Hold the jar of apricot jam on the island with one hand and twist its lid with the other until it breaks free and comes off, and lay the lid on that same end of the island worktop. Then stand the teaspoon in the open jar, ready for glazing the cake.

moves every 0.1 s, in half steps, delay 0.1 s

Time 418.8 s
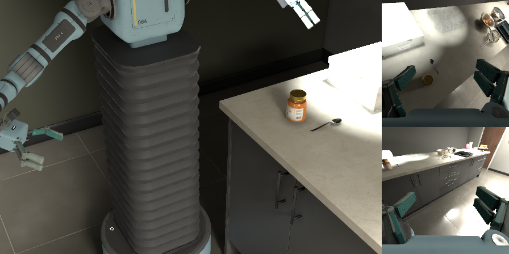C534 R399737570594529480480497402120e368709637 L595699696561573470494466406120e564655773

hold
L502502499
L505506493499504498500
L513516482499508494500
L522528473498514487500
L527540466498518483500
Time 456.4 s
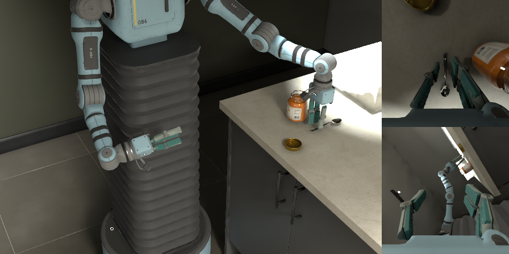C534 R483766631593482533492576565085e410749662 L607786678500600500452500588024e558719714

L502512499
L501510497500500500497
L499510498
L502510499
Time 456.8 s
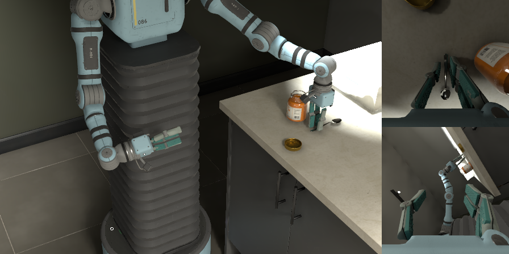C534 R483766631593482533492576565085e410749662 L607788678500600500452500588021e559718712

L500512500
L500510500
L498510501
L500500500
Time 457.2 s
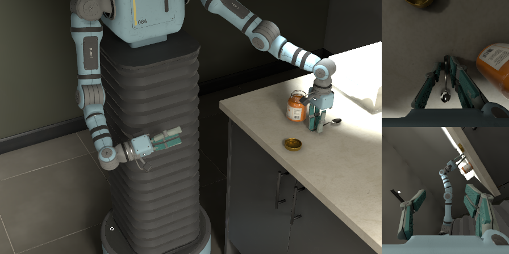C534 R483766631593482533492576565085e410749662 L607790678500600500452500588021e559717711

hold
hold
hold
hold
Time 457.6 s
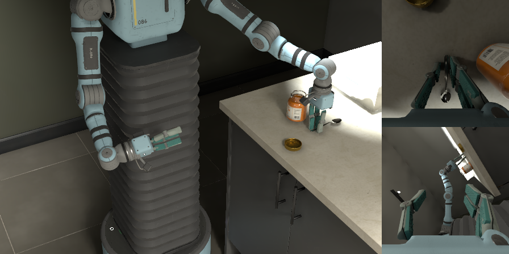C534 R483766631593482533492576565085e410749662 L607790678500600500452500588021e559717711

hold
L500500500500500500492
hold
L502502499
hold
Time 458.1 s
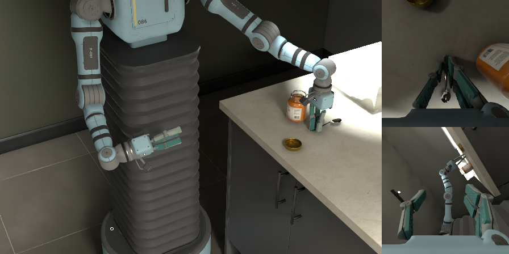C534 R483766631593482533492576565085e410749662 L607790678500600500452500588013e559717710

L500500500500500500487
hold
hold
hold
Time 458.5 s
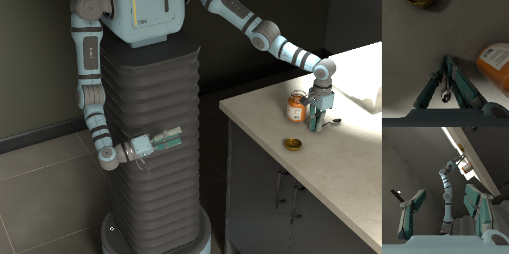C534 R483766631593482533492576565085e410749662 L607790678500600500452500588008e559716710

L500500500500500500497
hold
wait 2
L500498500
L500490500
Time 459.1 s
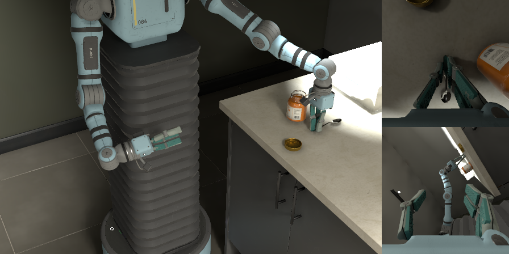C534 R483766631593482533492576565085e410749662 L607790678500600500452500588008e559716710

L501480502
L499466503
L498460501
L498472501
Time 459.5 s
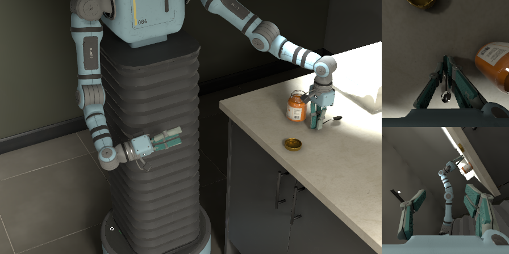C534 R483766631593482533492576565085e410749662 L607785678500600500452500587008e559719714

hold
hold
L500498500500502500500
L505492504504514494500
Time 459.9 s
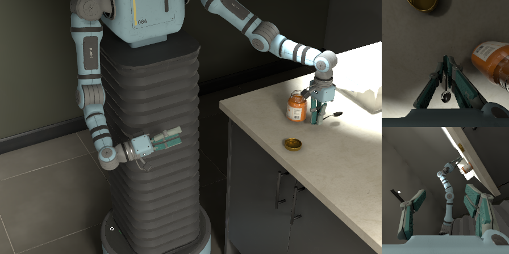C534 R483766631593482533492576565085e410749662 L607783678500600500452500588008e559719714

L511486508506528486500
L514484511511544478500
L515484512515556472500
L514482515520560469500
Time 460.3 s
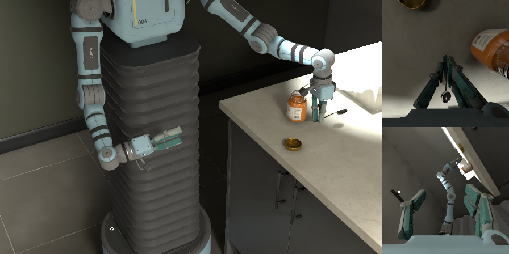C534 R483766631593482533492576565085e410749662 L609780680512599504474499596008e556725718

L514482513522560468500
L510478515525560469500
L506476517526560468500
L506472520528560467500
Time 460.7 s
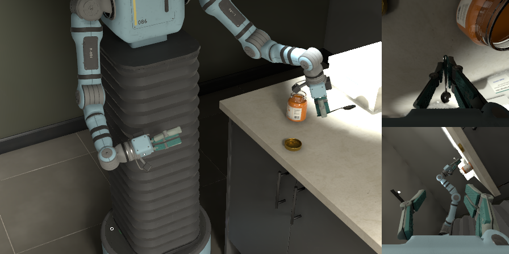C534 R483766631593482533492576565085e410749662 L612775683537593508515485598008e551733724

L504472521528556467500
L500468522532556466500
L497466524534554465500
L495464525536552466500
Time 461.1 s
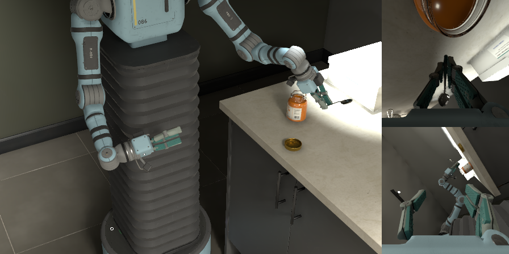C534 R483766631593482533492576565085e410749662 L612769687561579506546459579007e546740734

L495464525538550465500
L492464524540548464500
L490462525544546464500
L489460526546544463500
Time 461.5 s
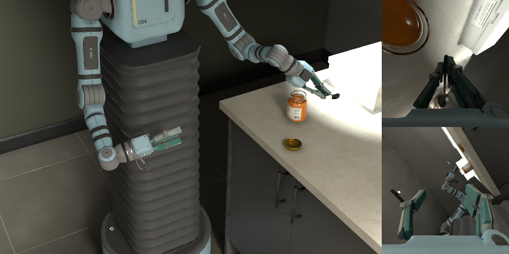C534 R483766631593482533492576565085e410749662 L610761692579561499555429545007e540744746

L488460524546542463500
L485460523547540465500
L484458522549538464500
L483460520551536463500
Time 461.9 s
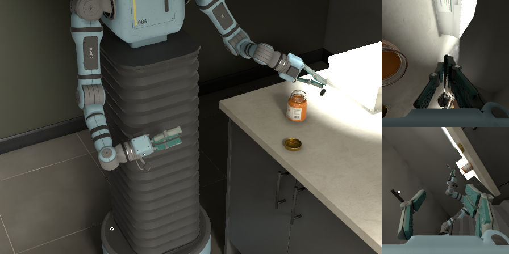C534 R483766631593482533492576565085e410749662 L607753697591541490541409502007e537743760

L483462520552534462500
L482464518555532463500
L480464515555532463500
L480466513557530462500
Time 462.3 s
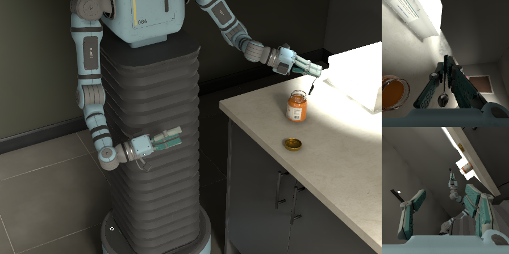C534 R483766631593482533492576565085e410749662 L604745701595523479513409460007e536738773

L479470511556528460500
L479472506556526460500
L478476505554526461500
L476478501556526460500
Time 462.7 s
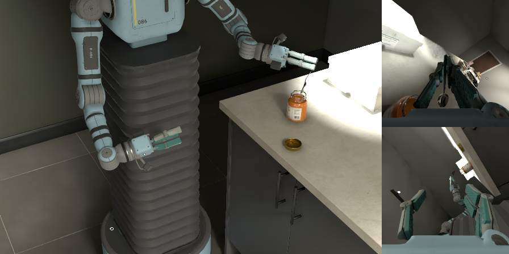C534 R483766631593482533492576565085e410749662 L600740702594510467484429432007e536733781

L475482499554524461500
L471484497556524460500
L470486495553526459500
L472492494543522466500
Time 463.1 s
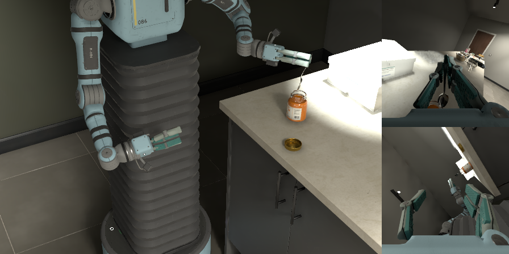C534 R483766631593482533492576565085e410749662 L593735702587500450452475416007e541720790

L478496493532518475500
L488498495518510486500
L496498497506504495500
hold
